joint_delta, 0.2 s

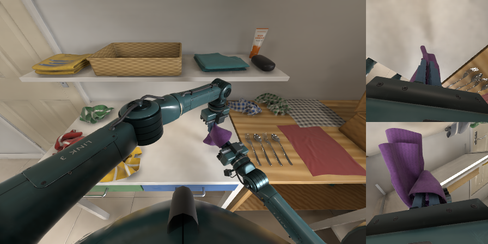R joints -9 28 -19 111 -161 -2 -171, 485 -151 962, 89 44 6, -45 89 9, 9. L joints 82 -23 -90 28 83 -84 78, 529 -133 955, 1 -1 -100, 44 -90 1, 8. Torso joints 457. Base. Head 0 43. Camera 112 0 1391, 73 0 -68, 0 -100 0

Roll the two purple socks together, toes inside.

R488504506507500496500501 L500500500500499500499497 B500500500 E501499
